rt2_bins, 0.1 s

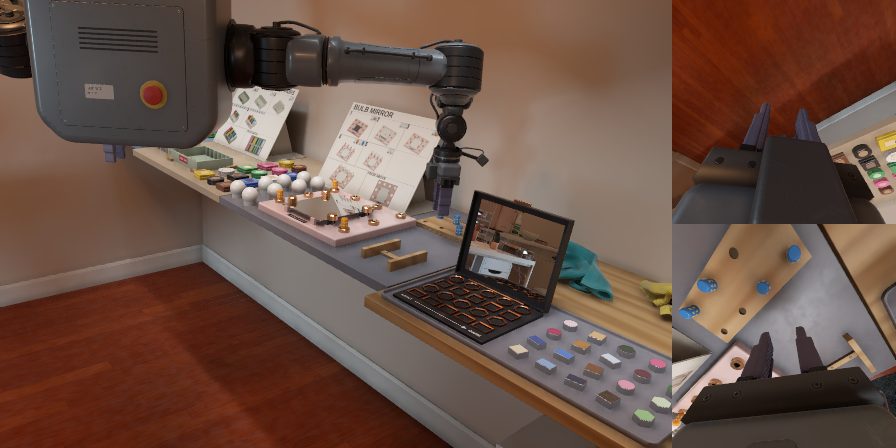R 342 -623 92, 0 1 -100, -99 -16 0, 34. L 480 270 141, 0 0 -100, 99 -12 0, 38. Base. Camera -1100 -422 543, 94 4 -33, 6 -100 5

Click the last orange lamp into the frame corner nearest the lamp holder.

0 131 109 128 128 128 134 163 128 128 128 128 128 128 152 128 128 128
